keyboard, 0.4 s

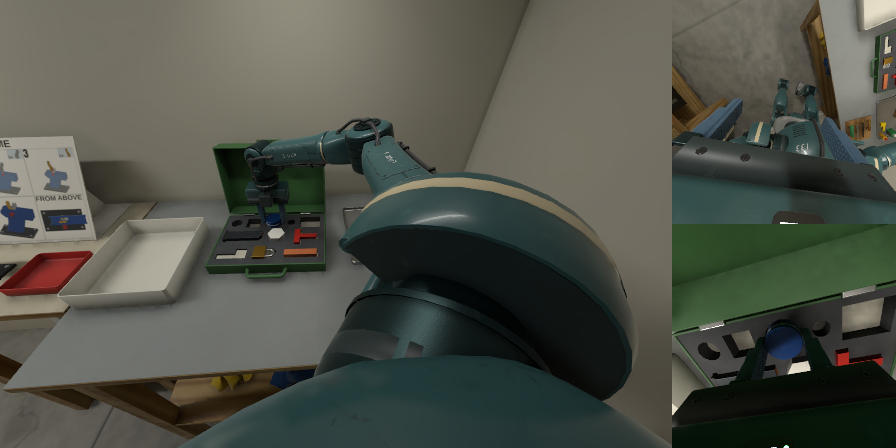R -191 471 572, -1 100 0, 100 1 3, 47. L -327 -44 -92, 0 100 0, 50 0 87, 110. Base. Head -60 41. Camera 519, 0 65 76, 100 0 0

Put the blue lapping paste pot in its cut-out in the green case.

R> f2 z15
